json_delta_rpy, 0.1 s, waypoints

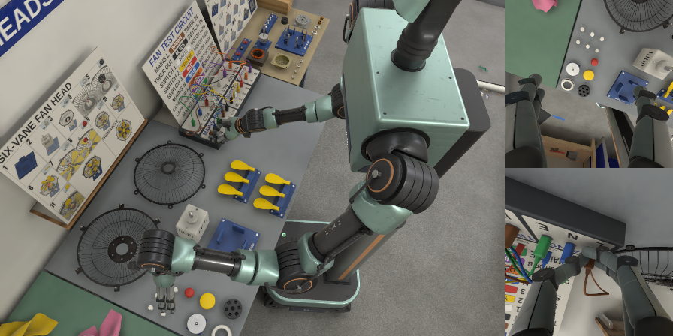R 496 -290 854, 69 -20 -69, 4 97 -24, 0, tips 0 -8 143, 12 -1 142, -12 15 147. L 531 341 1079, 0 0 -100, 0 -100 0, 126, tips 0 75 145, 12 -74 147, -12 -74 147. Base. Camera 356 581 2070, -1 -51 -86, -100 -5 5

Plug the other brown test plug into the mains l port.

{"right": {"position": {"x": -19.5, "y": 3.0, "z": 21.9}, "rotation": {"roll": 0.0, "pitch": 0.8, "yaw": -0.1}, "grip": 0.03, "thumb": {"thumb_x": 0.0, "thumb_y": -4.2, "thumb_z": 0.0}, "index": {"index_x": 0.0, "index_y": 4.9, "index_z": 0.0}, "middle": {"middle_x": 0.0, "middle_y": 3.5, "middle_z": -1.0}}, "left": {"position": {"x": -1.2, "y": 0.2, "z": 0.5}, "rotation": {"roll": 0.0, "pitch": -0.1, "yaw": 0.0}}, "base": {"forward": 0.2, "left": 0.4, "turn_left": 0.0}}
